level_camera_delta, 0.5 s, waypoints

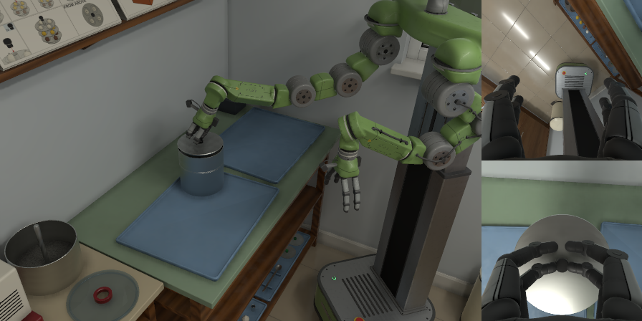R -168 955 1564, -37 91 17, 41 0 91, 9, tips 18 -12 130, 18 12 131, -18 16 132, -18 -15 132. L 337 949 1212, 0 100 0, -27 0 96, 126, tips 18 74 147, 18 -74 147, -18 -74 147, -18 74 147. Base. Camera 1177, 0 56 83, 100 -1 0

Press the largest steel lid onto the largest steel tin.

R500514500500501500499t500500500i500500499m500477485r500522485 L500500501500500500500 B500499500
